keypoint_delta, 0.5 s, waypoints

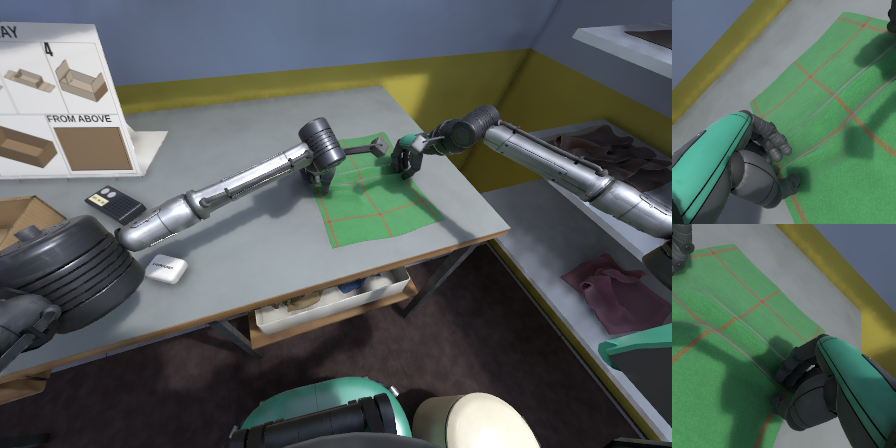R 190 426 488, -3 100 2, -44 -3 90, 14, tips 15 35 122, 21 63 124, 4 66 124, -12 65 122, -28 68 109. L -13 425 431, 0 100 2, 17 2 -99, 24, tips 15 -29 124, 21 -68 125, 4 -67 125, -13 -68 122, -27 -70 109. Base. Head -12 42. Camera 1220, 3 80 60, 100 -4 0

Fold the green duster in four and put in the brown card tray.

R500500500502500495497500505t500498501i500501501m500501501r500497500l501497500 L500501499500501505501501496t500494499i500504500m500502500r500506500l500506500 B500500500
